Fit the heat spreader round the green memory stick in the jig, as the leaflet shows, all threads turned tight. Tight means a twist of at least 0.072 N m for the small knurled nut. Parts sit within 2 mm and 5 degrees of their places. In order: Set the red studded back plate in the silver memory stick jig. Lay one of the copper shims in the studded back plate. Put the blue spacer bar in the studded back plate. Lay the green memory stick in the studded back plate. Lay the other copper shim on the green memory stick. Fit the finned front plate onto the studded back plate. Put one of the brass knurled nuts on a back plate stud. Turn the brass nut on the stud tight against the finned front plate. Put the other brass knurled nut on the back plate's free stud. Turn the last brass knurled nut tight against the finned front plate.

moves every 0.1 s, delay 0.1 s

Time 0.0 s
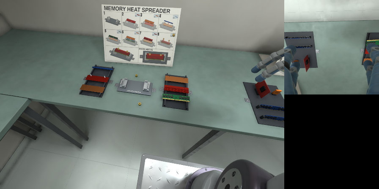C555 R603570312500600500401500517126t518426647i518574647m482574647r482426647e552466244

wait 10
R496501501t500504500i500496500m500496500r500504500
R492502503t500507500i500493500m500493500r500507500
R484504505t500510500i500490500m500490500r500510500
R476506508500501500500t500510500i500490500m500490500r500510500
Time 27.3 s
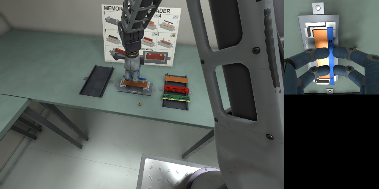C555 R489626363499600500516500599004t518489630i518509631m482510631r482489631e516496305

R502504499
hold
hold
hold
R500501500501500499500
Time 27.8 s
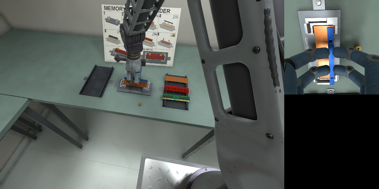C555 R489628363500600500516500599004t518490630i518510631m482510631r482490631e516496305

R499502500501500498500
R499503500501501498500
R500504500
R500505500500500500500
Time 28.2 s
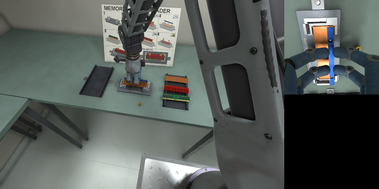C555 R489629363502600501517498599004t518490630i518510631m482510631r482490631e515496305

R500505500
R500504500
R500504500
R500504500
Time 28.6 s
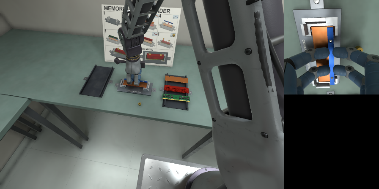C555 R489631363502600501517498599004t518490630i518510631m482510631r482490631e515497306

hold
hold
hold
Rt500501499i500497498m500497498r500504497
Rt500499500i500499500m500499500r500501500
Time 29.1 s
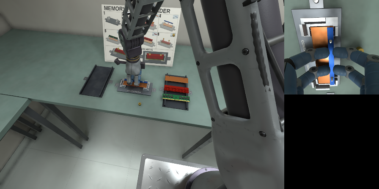C555 R489632363502600501517498599004t518490630i518510631m482510631r482490631e515498306

Ri500501500m500501500r500499500
Rt500499500
Rt500499500i500502500m500502500r500498500
Rt500496500i500505500m500505500r500496500
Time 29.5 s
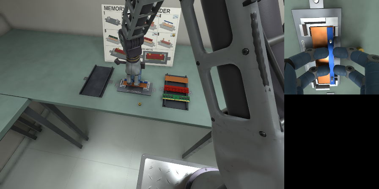C555 R489632363502600501517498599006t518489630i518510631m482510632r482489631e515498306

Rt500493500i500508499m500508499r500493499
Rt500490501i500510499m500510499r500491499
Rt500489501i500511500m500511500r500489500
Rt500492500i500509500m500509500r500491500
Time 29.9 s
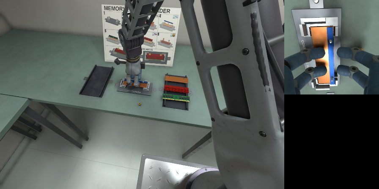C555 R489632363502600501517498599025t518479631i518520630m482520631r482480630e515498306

hold
Rt500499500
hold
hold
hold
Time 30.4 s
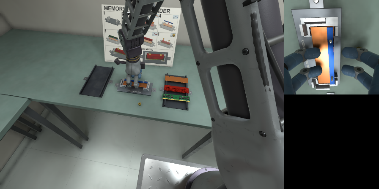C555 R489632363502600501517498599035t518475631i518526630m482526631r482474630e515498306

hold
R500497500
R500494500
R503489498
R510485495
R521484490
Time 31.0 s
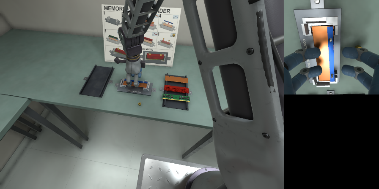C555 R490628362502600502517498599035t518475631i518526630m482526631r482474630e517494304

R532487485499499500500
R540491480
R545495477500499501500
R548498476
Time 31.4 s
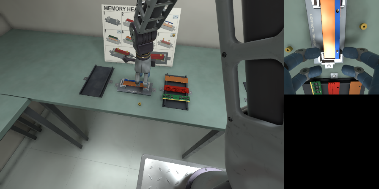C555 R505623355501600501516499599035t518475631i518526630m482526631r482474630e527487298

R549501476499499500500
R546504477
R543506479
R537508482500499500500
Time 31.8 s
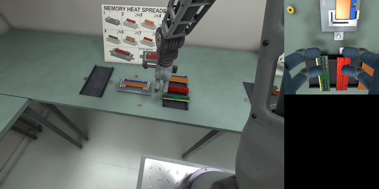C555 R523624346500600501515499599035t518475631i518526630m482526631r482474630e535483294

R529510486
R519510490
R511509494499500500500
R505506498
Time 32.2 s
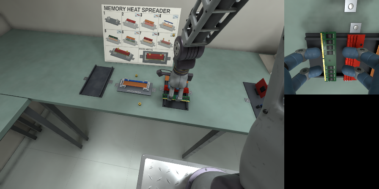C555 R536628340500600501514499599035t518475631i518526630m482526631r482474630e541482294

hold
hold
hold
R499504498
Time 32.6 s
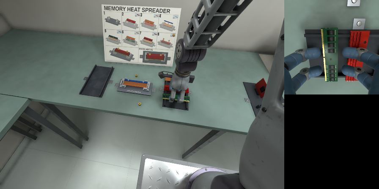C555 R538629339500600500514500599035t518475631i518526630m482526631r482474630e542483296

R499509497
R499511497
R500510497
R500508498500499500500
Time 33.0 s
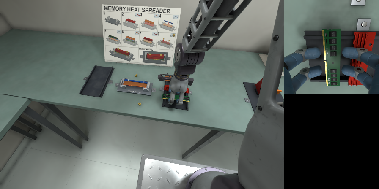C555 R537633338500600500514500599035t518475631i518526630m482526631r482474630e541484298

R500505499
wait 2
R500501500
hold
Rt500503499i500498500m500499500r500502500
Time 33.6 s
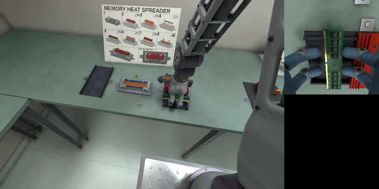C555 R537634337500600500513500599035t518475631i518526630m482525630r482474630e541485299

Rt500507499i500495500m500496500r500505500
hold
Rt500503500i500495500m500496500r500505500
Rt500499500i500498500m500496500r500505500
Rt500496500i500501500m500501500r500505500
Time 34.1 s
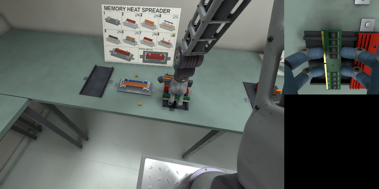C555 R537634337500600500513500599026t518480630i518522630m482522630r482479630e541485300

Rt500498500i500499500m500500501r500501500
Rt500501500i500496499m500497499r500503499
Rt500504499i500494498m500494498r500505498
Ri500494498
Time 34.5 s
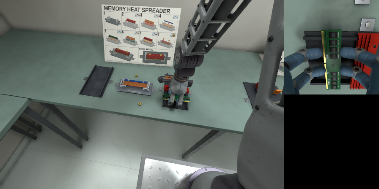C555 R537634337500600500513500599028t518478631i518521630m482522630r482481631e541485300

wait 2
R500500500
R500497500
R498492501
R492486503
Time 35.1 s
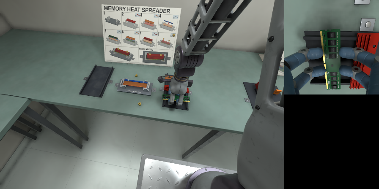C555 R537633337500600500513500599025t518479630i518520630m482521630r482481631e541485298

R485483506
R473484511500501500500
R462487516
R455491518500501500500
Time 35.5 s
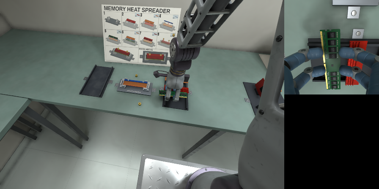C555 R530627340500600500513500599025t518479631i518520630m482521630r482481631e538483295

R452494519
R450496520500501500500
R451498520
R453501519
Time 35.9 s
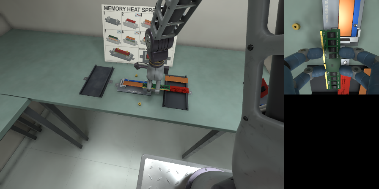C555 R507624350501600500515500599025t518479631i518520630m482521630r482481631e525487297

R457503518500501501500
R465505514
R473506511
R483506507
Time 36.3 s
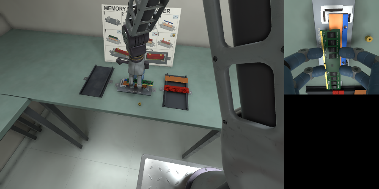C555 R490626357500600500516500599025t518479631i518520630m482521630r482481631e516493301

R491506504
hold
hold
hold
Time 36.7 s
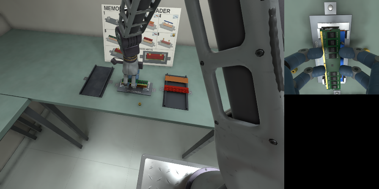C555 R486628358500600500516500599025t518479631i518520630m482521630r482481631e515494302

hold
R500501499504502499500
R500502499507504499500
R499503499
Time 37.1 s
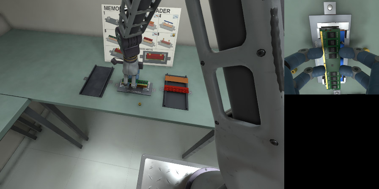C555 R486628358501600504518496598025t518479631i518520630m482521630r482481631e514493301

R500505499
R500506500
R501505500
R501505500
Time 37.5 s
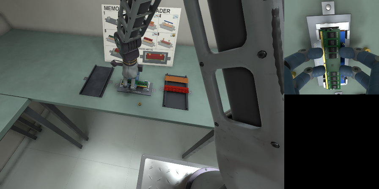C555 R486630358501600506519494598025t518479631i518520630m482521630r482481631e514494302

R500504500
R500503500
R500502500
hold
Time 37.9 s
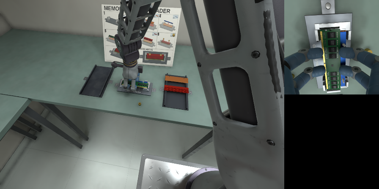C555 R486631358501600506519494598025t518479631i518520630m482521630r482481631e513495303

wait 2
Rt500501499i500498499m500498499r500503498
Rt500499500i500499500m500499500r500501500
Ri500501500m500501500r500499500
Rt500499500
Rt500498500i500502500m500502500r500498500
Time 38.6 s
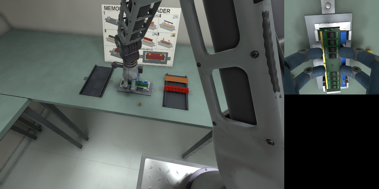C555 R486632358501600506519494598026t518478630i518520630m482521630r482481631e513495303

Ri500502500m500502500r500498500
Rt500495500i500506500m500505500r500494500
Rt500495500i500506500m500506500r500493500
hold
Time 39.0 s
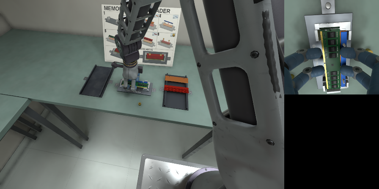C555 R486632358501600506519494598030t518476630i518522630m482523630r482478631e513495303

Ri500503500
hold
hold
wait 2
R500497500
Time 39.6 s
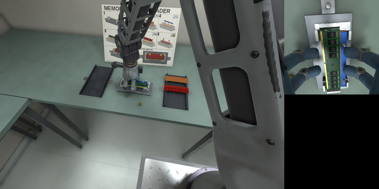C555 R486632358501600506519494598040t518472630i518528630m482528630r482472631e513495303

R500494500
R503490501
R509486502
R520485503
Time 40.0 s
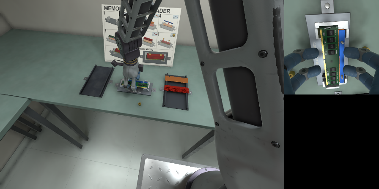C555 R488627358501600506519494598040t518472630i518528630m482528630r482472631e515493301

R530488506499500500500
R539491508
R546494509499499500500
R549497510498499500500
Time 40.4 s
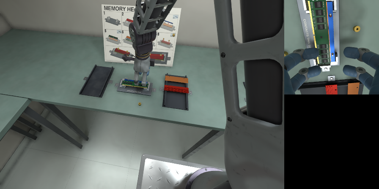C555 R504623361500600505519495598040t518472630i518528630m482528630r482472631e525489300

R550500510
R550502509498500500500
R549503509
R546505510499499499500
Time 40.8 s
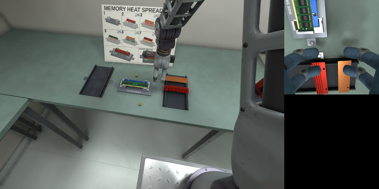C555 R524624365500600502518498598040t518472630i518528630m482528630r482472631e534489303

R543506509499499499500
R536508507
R528509505499500500500
R519510504
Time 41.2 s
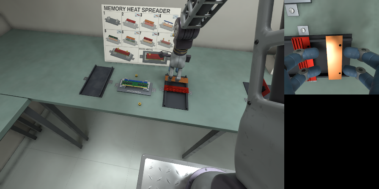C555 R541626368500600501517499598040t518472630i518528630m482528630r482472631e543491307

R510509502
R504505501
R501502500
hold
